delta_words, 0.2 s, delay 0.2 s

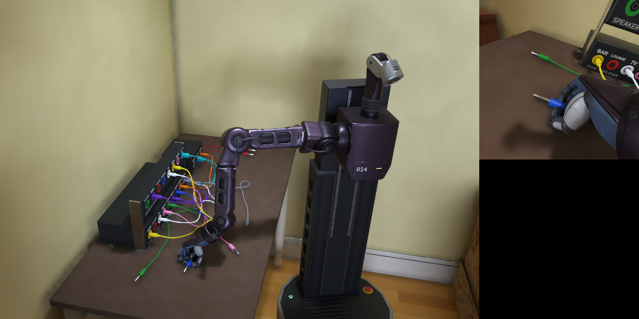R -159 1057 1175, -13 91 -40, -95 0 32, 4, tips 15 26 89, 15 49 90, 5 36 61, -8 34 54, -18 32 49. Base. Camera 1054, 1 48 88, 100 -1 0

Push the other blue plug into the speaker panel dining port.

R up 13 tipaway 0 close 4t500503499i500498500m500500496r500500497l501501498 B500500500
